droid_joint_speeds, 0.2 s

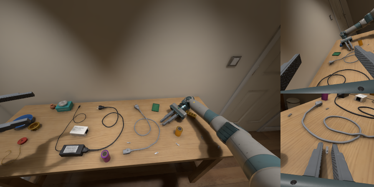R joints 49 35 -51 52 -59 98 -106, 599 -228 816, -34 85 -40, 93 37 -1, 21. L joints 4 54 29 101 -47 81 -70, 497 426 1144, 37 -93 -7, -90 -34 -25, 128. Torso joints 713. Base. Camera 141 -8 1452, 79 -8 -61, -10 -99 0

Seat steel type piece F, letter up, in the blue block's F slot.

[0.00, 0.00, 0.00, -0.01, 0.00, 0.00, 0.00, 0.84, 0.01, 0.00, -0.01, -0.01, 0.00, 0.00, 0.00, 0.00, -0.001, 0.000, 0.000, 0.00]
